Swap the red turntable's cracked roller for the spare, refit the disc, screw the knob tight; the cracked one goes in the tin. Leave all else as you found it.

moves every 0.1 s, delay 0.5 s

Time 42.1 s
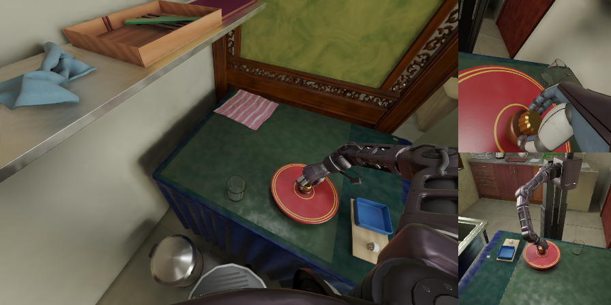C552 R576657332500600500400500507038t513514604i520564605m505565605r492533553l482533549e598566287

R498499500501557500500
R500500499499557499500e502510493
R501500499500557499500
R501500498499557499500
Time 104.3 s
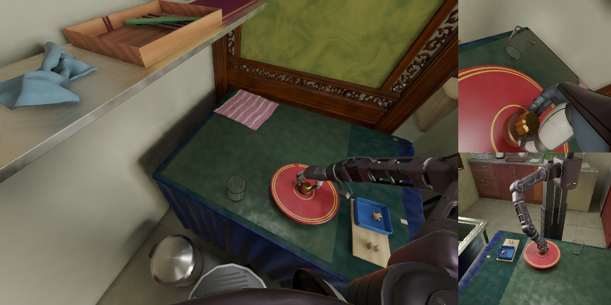C552 R575657332501600501404500526037t512515604i520564605m505564605r492534555l482533550e601564284

R498499499500443500500
R498499499500446499500e470500524
R498499499500464499500
R499499499500484499500
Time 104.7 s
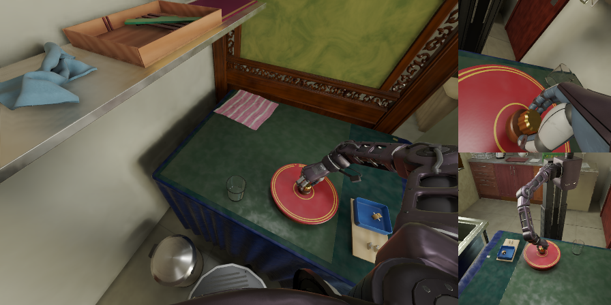C552 R576657332500600501408500461037t512515604i520564605m505564605r492534555l482533550e589570296

R499499498
hold
hold
R498499499500501500500t500505500i500495500m500495500
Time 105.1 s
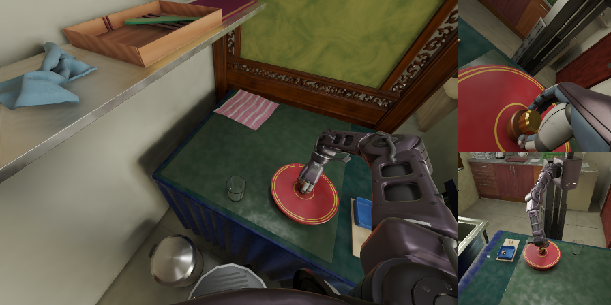C552 R576657332500600501457501410037t512515604i520564605m505564605r492534555l482533550e579570304

R498500499500502500500
R498500498500504500500t500505500i500495500m500495500
R499499498500505500500t500504500i500499500m500496500
R499499499500508500500t500503499i500498499m500498499
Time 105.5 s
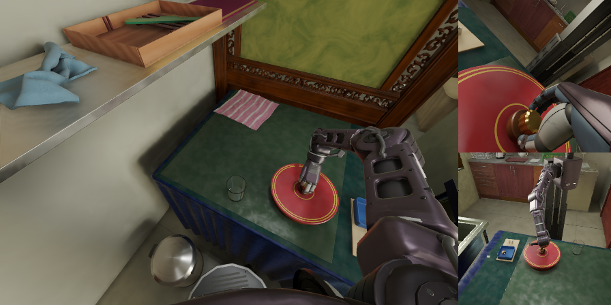C552 R576657332500600501463501407037t512515604i520564605m505564605r492534555l482533550e578570305

R499499499500514500500t501509498i499496499m500497498r500500498l500500498
R499500499500531500500t502512497i499494499m500495498l501500498
R499499499500548500500r500500498l501500498
R499499498500558500500t501512497i499493498m500494498r500500498l501500498
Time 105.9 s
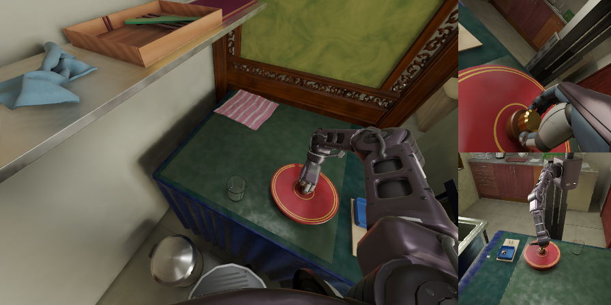C552 R575657332500600501459501409028t512519605i520560606m505559606r492534555l482533550e579570304

R499499498501561500500t501513497r500500498
R499499499501561500500t501514496i499492498r500500498l500500498
R499499499501561500500r500500498l500500498
R499499499500561501500i500493499r500500498
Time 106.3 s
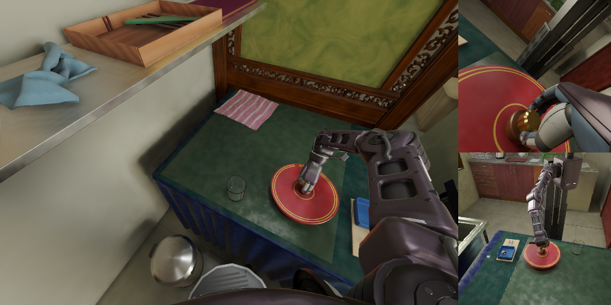C552 R575657332500600500436501423026t513520604i520559605m505558605r492534554l482533549e584571300

R499499499500562501500t503515497r499500498l500500498
R499499499500562500500
R497499499501561500500r500501498l500501499
R497498500501561500500
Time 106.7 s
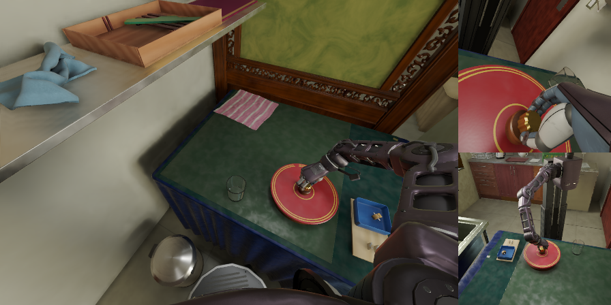C552 R575657332501600500400501503025t512520604i520558605m506558604r492534551l483533546e597566288

R497499500501561500500e501498498
R498499500500561500500e500511497
R499500498499561499500t504516496m499495499r499501499l500501499e498521498
R499499498499561499500
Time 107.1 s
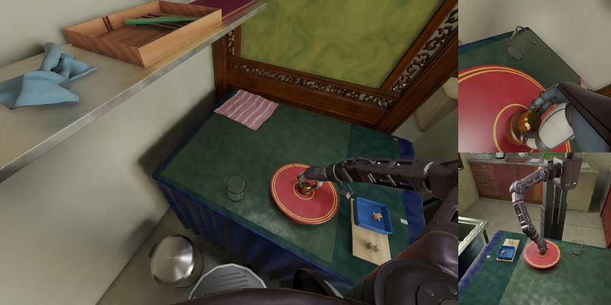C552 R575657332501600499434501575025t512520604i521558605m506558604r492534549l482533544e605561278

R499500499500561499500
R499500499500561499500e478515530
R499500499500560499500
R499500500499560500500t500514496i498491498e473509532
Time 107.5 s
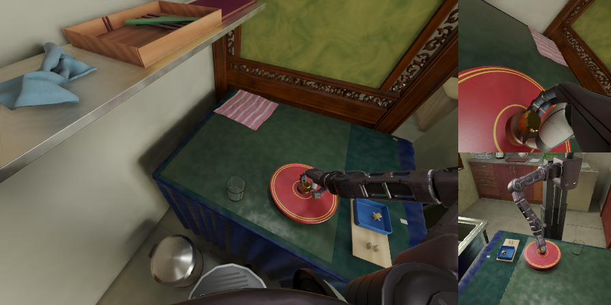C552 R575657332499600500510501599025t512521605i521559605m505558605r492535548l482534544e605563277

R499500499499560500500e468499537
R500500499500561499500e464491540
R500499500500558499500e467489534
R500499500500539499500
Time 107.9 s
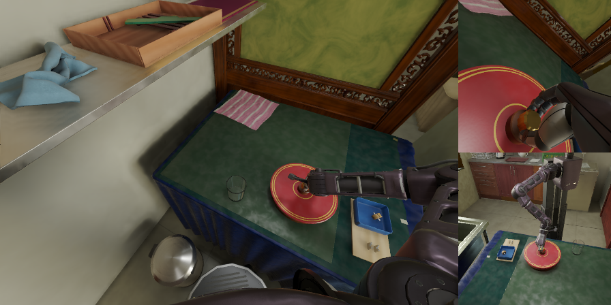C552 R575657332499600500580501560025t514521605i521559605m505557605r491536547l482535543e598569287

R500499499i499494499
R500499498500503500500
hold
hold
